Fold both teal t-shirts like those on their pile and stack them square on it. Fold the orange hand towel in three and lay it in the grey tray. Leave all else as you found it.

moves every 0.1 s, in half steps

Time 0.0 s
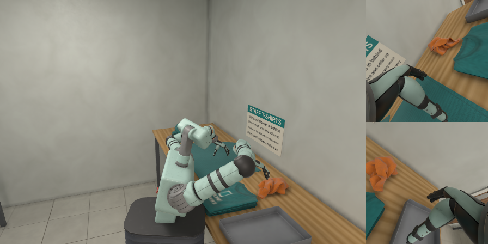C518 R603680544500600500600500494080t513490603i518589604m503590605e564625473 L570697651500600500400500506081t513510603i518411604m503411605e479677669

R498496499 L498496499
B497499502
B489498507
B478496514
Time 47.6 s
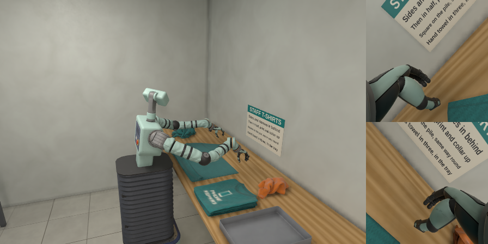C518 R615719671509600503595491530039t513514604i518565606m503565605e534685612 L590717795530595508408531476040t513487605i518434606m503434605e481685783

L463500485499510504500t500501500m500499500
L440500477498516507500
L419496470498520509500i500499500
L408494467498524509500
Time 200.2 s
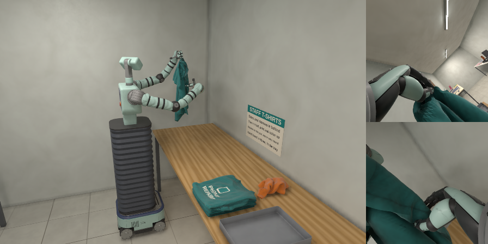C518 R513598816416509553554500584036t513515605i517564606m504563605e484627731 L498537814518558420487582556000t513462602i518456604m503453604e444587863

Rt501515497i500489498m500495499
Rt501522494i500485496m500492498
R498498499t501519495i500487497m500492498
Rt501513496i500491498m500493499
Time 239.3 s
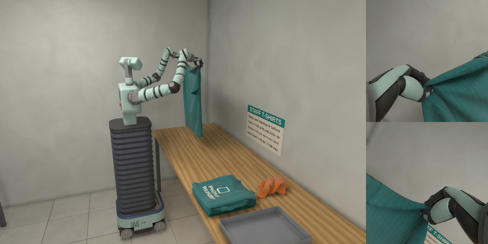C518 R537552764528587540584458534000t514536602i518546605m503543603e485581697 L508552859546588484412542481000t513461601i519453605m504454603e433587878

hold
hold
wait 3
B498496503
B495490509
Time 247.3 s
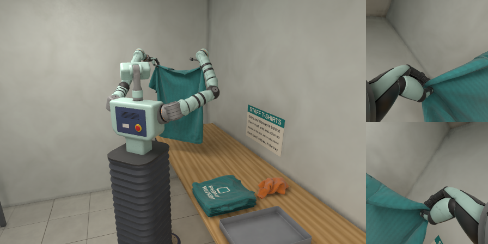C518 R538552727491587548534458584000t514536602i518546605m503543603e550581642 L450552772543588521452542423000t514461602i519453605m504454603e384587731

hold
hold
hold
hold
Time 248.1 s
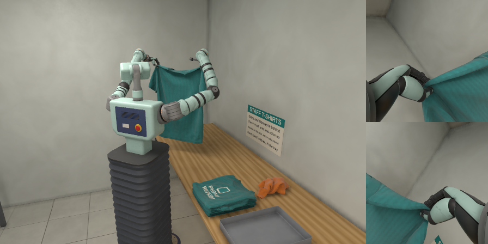C518 R538552727491587548534458584000t514536602i518546605m503543603e550581642 L450552772543588521452542423000t514461602i519453605m504454603e384587731

hold
hold
hold
hold
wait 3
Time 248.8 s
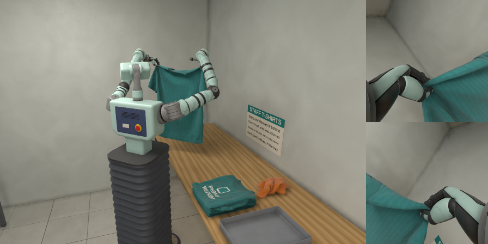C518 R538552727491587548534458584000t514536602i518546605m503543603e550581642 L450552772543588521452542423000t514461602i519453605m504454603e384587731

hold
hold
hold
hold
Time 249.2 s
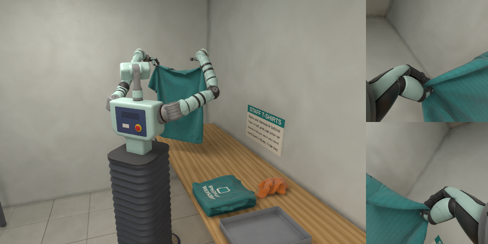C518 R538552727491587548534458584000t514536602i518546605m503543603e550581642 L450552772543588521452542423000t514461602i519453605m504454603e384587731

hold
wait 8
R513500494501502498500 L508500485502500499500
R529502494503502495500 L519504472503502497500
R545506492505504495500 L532508458505504495500
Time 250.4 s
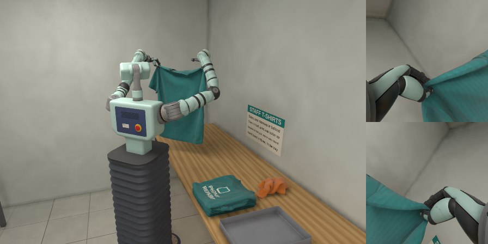C518 R542553727493587549534456583000t514536602i518546605m503543603e551582641 L453553768545586523452545424000t514461602i519453605m504454603e384588731

R557510490506506492500 L542512449507504494500
R563512489508506490500 L545512446509506493500
R561512487508506490500 L545512444507506494500
R556512486508506492500 L542512443505506495500
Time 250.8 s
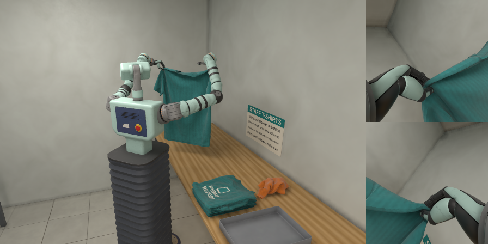C518 R557557725502584554534449579000t514536602i518546605m503543603e555587637 L464557756550583526452551429000t514461602i519453605m504454603e387592732

R555512487506504492500 L538512444506506492500e527522501
R551512488506504492500 L538512444506504492500
R549512489506506492500 L538512444507504494500
R548512485506506492500 L538512444505506495500
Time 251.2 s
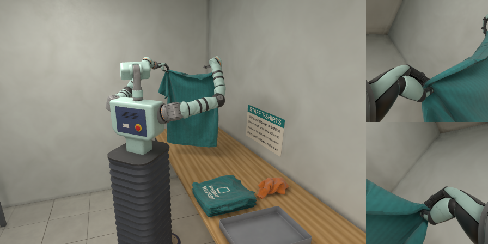C518 R569560723508581557534443575000t514536602i518546605m503543603e558592632 L473560745554579528452557433000t514461602i519453605m504454603e392595732

R548510485506504492500 L538512444505506495500
R546510485506504492500 L536510444507506494500
R544510486507506494500 L536510442507506494500
R543510484507504494500 L536510442505506495500
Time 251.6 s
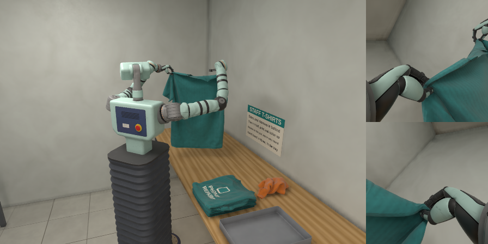C518 R580563720514578561533438571000t514536602i518546605m503543603e560596628 L483563732559575530452562438000t514461602i519453605m504454603e398597731

R541510484507504494500 L536510442504506493500
R539510483507504494500 L535510440504506493500
R536510482504504493500 L533512441505506495500
R534510482504504493500 L533512441505504495500
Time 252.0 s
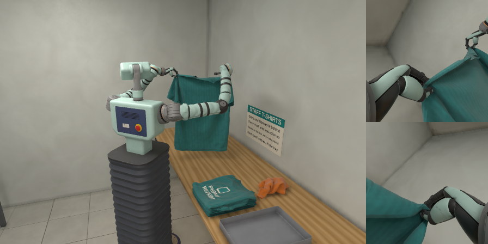C518 R590566717520575564532434568000t514536602i518546605m503543603e561600624 L492566720564571530453566442000t514461602i519453605m504454603e406598729

R534510480505504495500 L533510441505504495500e547510483
R531508479505504495500 L532508441505506495500e547510481
R530510479505504495500 L532510441503506495500e539506483
R529508477505504495500 L532510441503504495500e538498481
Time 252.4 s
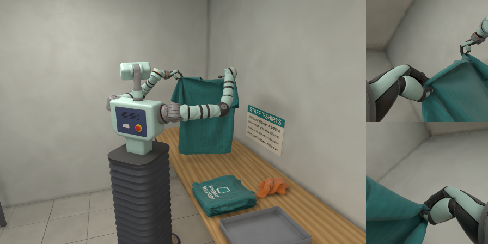C518 R598569712524571566532430564000t514536602i518546605m503543603e563604619 L501569707567568530453570446000t513461602i519453605m504454603e416599725

R529508477505504495500 L531510440505504495500e540500479
R528510476505504495500 L531510440505504495500
R527510476505502495500 L531510440503504495500
R527510476505502495500 L531512440503504495500e538492473
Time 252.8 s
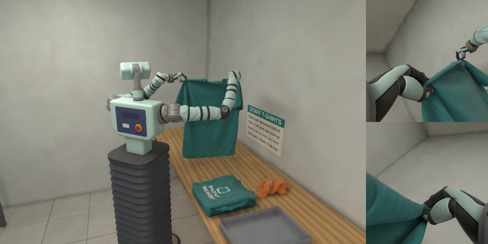C518 R606572708528568568530427561000t514536603i518546605m503543603e563607615 L509572693570565530454573449000t513461602i519453605m504454603e426599720

R526510474505504495500 L529510438505504495500e524468481
R524508475 L529508438505504495500e519450480
R522508473503504497500 L529508440503504495500e520446476
R523508471505504495500 L527510441503504495500e519442472
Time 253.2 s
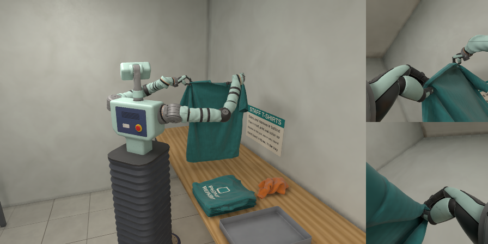C518 R612575702532565569529424558000t514536603i518546605m503543603e564610610 L517575680573561530456576453000t513461602i519453605m504454603e431589714

R523510471505502495500 L527510439503504495500e522446467
R521508471503502497500 L527508439501504498500e531466460
R517508472503504497500 L527508441501504498500e536488459
R511508478 L520506453
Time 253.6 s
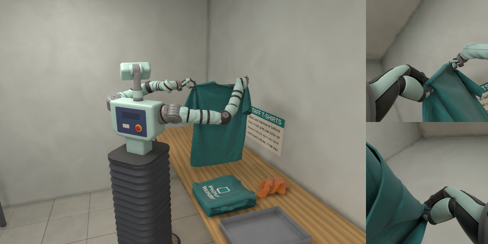C518 R618577696535562570529422555000t514536603i518546605m503543603e564613606 L524577667575559530457578455000t513461602i519453605m504454603e438582706

R506500486501500498500 L510502468501502498500
R500498494 L500500485
hold
hold
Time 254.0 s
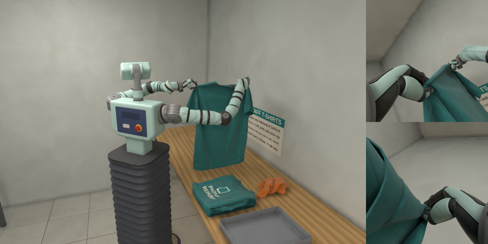C518 R619578695535562570528421555000t514536603i518546605m503543603e564614604 L526578665576558529457579456000t513461602i519453605m504454603e441582703

hold
R495496497
hold
L495496495
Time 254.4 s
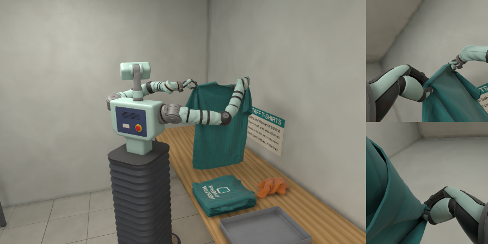C518 R619578695535562570528421555000t514536603i518546605m503543603e564614604 L526578665576558529457579456000t513461602i519453605m504454603e441582703

hold
hold
hold
L494496500
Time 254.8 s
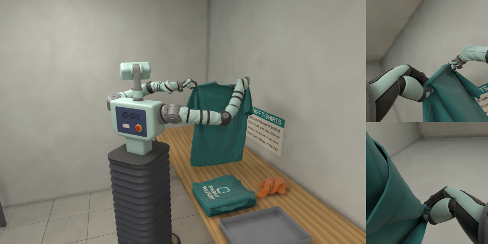C518 R619578695535562570528421555000t514536603i518546605m503543603e564614604 L525578664576558529457579456000t513461602i519453605m504454603e441582703

hold
hold
R495494497e501508510 L495496497e499502498
Re501510512 Le499506496
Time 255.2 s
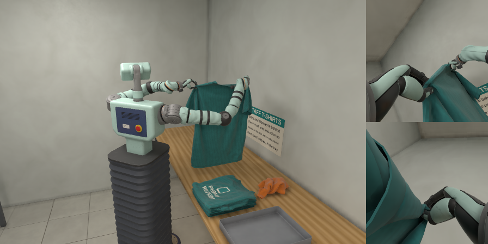C518 R619578694535562570528421555000t514536603i518546605m503543603e564614605 L525578664576558529457579456000t513461602i519453605m504454603e441582703

R496496499e503510512 Le501510496
Re503508512 L496492499e501510496
Re503510512 Le501514496
Re504512513 L493494498e501518496
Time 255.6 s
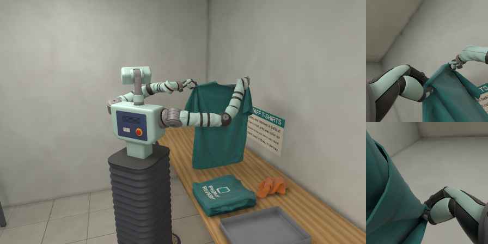C518 R619578695535562570528421555000t514536603i518546605m503543603e564616607 L525578665576558529457578455000t513461602i519453605m504454603e440585703

Re503514518 Le502518493
Re503514518 Le502518493
Re503512518 Le502518493
Re503514518 Le502520493
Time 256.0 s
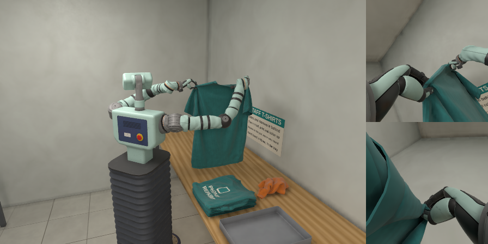C518 R619578695535562570528421555000t514536603i518546605m503543603e565620610 L525578665576558529457578455000t513461602i519453605m504454603e441589701

Re501514518 Le502520493
Re501514518 L495496497e502520493
Re500512516 Le503516495
Re500510515 Le503514495
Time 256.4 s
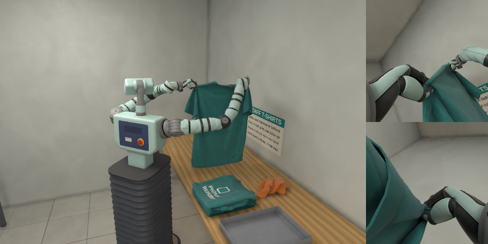C518 R619577695535562570528421555000t514536603i518546605m503543603e565622614 L525577665576558529457579455000t513461602i519453605m504454603e441593700

R496496499e501508510 Le503512497
Re500508508 L495500497e504512499
Re500504506 Le502506499
hold
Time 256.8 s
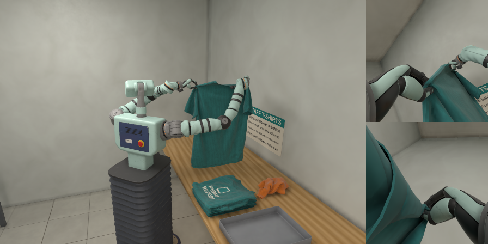C518 R619578695535562570528421555000t514536603i518546605m503543603e565623616 L525578664576558529457579456000t513461602i519453605m504454603e442595700

hold
hold
hold
hold
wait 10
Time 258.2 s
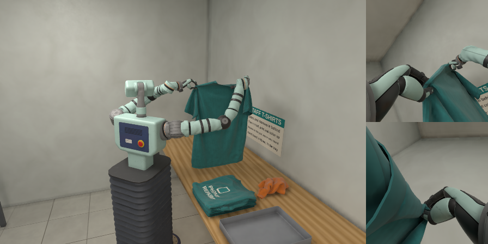C518 R619578695535562570528421555000t514536603i518546605m503543603e565624616 L525578664576558529457579456000t513461602i519453605m504454603e442595700

R494508502 L493510504e493498506
R491522507 L492524508e491502513
R490536515499502498500 L490536517502498499500
R487544522 L488544524
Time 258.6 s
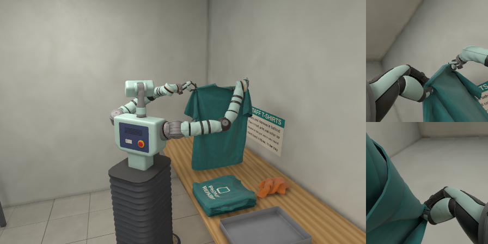C518 R618583696536561570528421555000t514536603i518546605m503543603e566628614 L524583667576558530458579456000t513461602i519453605m504454603e440597703

R487548528 L487548528500496500500
R486544533 L486544533
R483538538 L483538538498494501500
R483534542498498501500 L481534543499492502500
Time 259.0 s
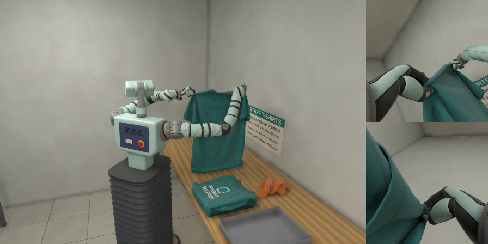C518 R616594704536561570528421555000t514536603i518546605m503543603e566634615 L522594674575558532459579454000t513461602i519453605m504454603e438604710

R481530545 L481532545499492502500e482518526
R480528547498498501500 L481530545499492502500
R480528547 L481528545501490504500
R482526547499500502500 L481528545501490504500
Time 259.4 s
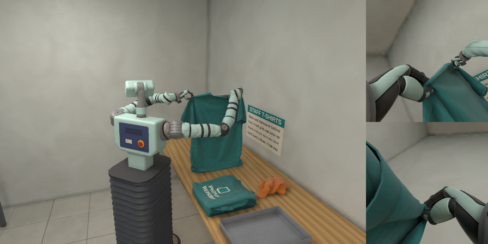C518 R612601715535563569528422556000t514536603i518546605m503543603e565638621 L519601685572559537461578451000t513461602i519453605m504454603e433609716

R482528547 L481528545499492502500
R481528545498498501500 L481528545499492502500
R481532545 L483532542499492502500
R483534542 L483534542499492502500e477518521
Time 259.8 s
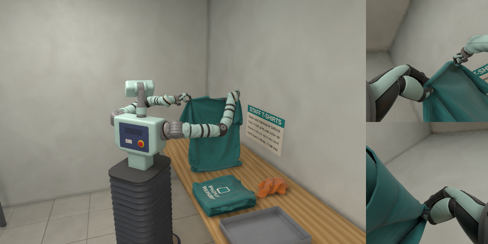C518 R609609725534564569528423558000t514536603i518546605m503543603e563641628 L515609695568561540462577448000t513461602i519453605m504454603e429615721

R482536540 L483536542499492502500
R482536540498500501500 L484536540499492502500
R484536540 L483536538500494500500
R484536540 L482536538500494500500
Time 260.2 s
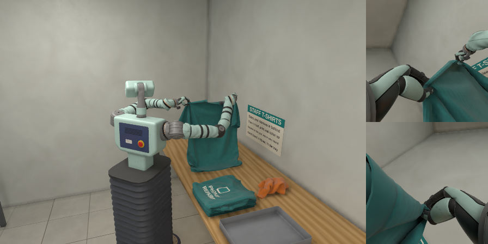C518 R606618735534565568528424559000t514536603i518546605m503543603e560645634 L512618705565562544464576446000t514461602i519453605m504454603e423620726

R482536538 L484538540499494502500
R482536538 L484538540499494502500e473520516
R484538540498500501500 L483540538499494502500e475516513
R485538537 L483540538499494502500e478518510
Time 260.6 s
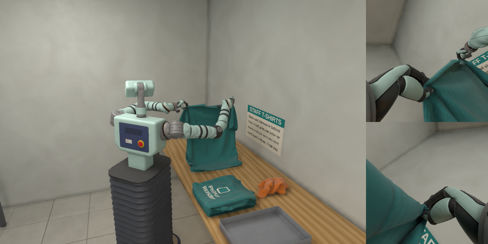C518 R603627744533566568529425559000t514536603i518546605m503543603e557649640 L509627714562563546465575444000t514461602i519453605m504454603e417625729

R485540535 L485540535499494502500e475522513
R483540538 L485538535501494502500e478520510
R483540538 L485540535500494500500e479520508
R485540535498500501500 L485540537498494501500e477520508
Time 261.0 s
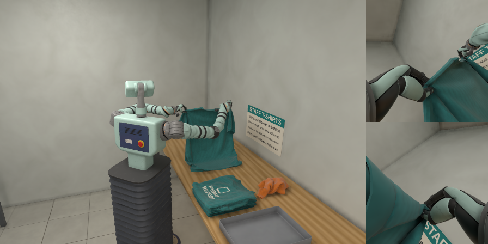C518 R600637753533566568529425559000t514536603i518546605m503543603e552652646 L507637723559564548467574442000t514461602i519453605m504454603e412630732

R484540533 L485542535499494502500e477520508
R484542533 L483544536499494502500e475520509
R484542533 L484542533498496501500e479518506
R484542533 L486542533498496501500e481516505
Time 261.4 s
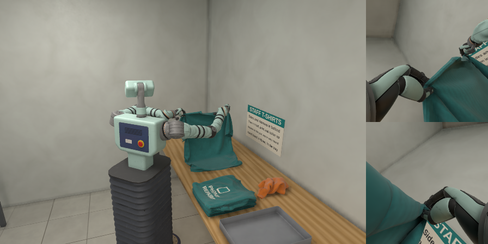C518 R598647761533567567529425560000t514536603i518546605m503543603e548653652 L504647731557566550468573439000t514461602i519453605m504454603e407634733

R484542533 L486544533499494502500e483518505
R486540531 L486540531e484518502
R487530522 L488530524500496500500e486512502
R491518511 L491520513500498500500
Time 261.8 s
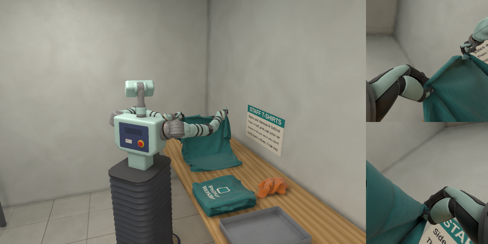C518 R596657768533567567529425560000t514536603i518546605m503543603e543651659 L502656738554567551470572438000t514461602i519453605m504454603e404638734

R492506502500502500500 L495508504
hold
L498496499
hold
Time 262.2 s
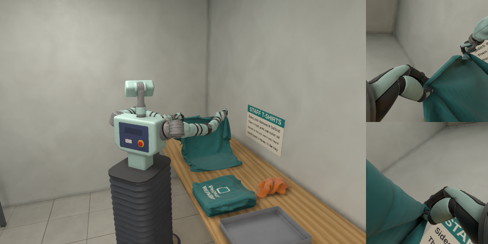C518 R595658769533567567529425560000t514536603i518546605m503543603e541651660 L501658739554567551470572438000t514461602i519453605m504454603e403638734

hold
hold
L498496499
R493494496
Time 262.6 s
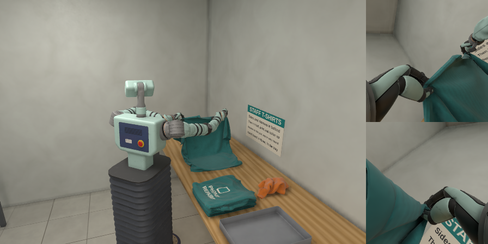C518 R595658769533567567529425560000t514536603i518546605m503543603e541651660 L501658739554567551470572438000t514461602i519453605m504454603e403638734

L498496499
hold
L498496499
hold
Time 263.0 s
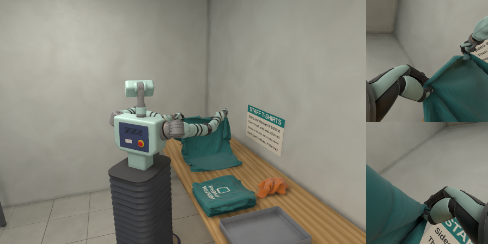C518 R595658769533567567529425560000t514536603i518546605m503543603e541651660 L501658739554567551470572438000t514461602i519453605m504454603e403638734

hold
hold
hold
hold
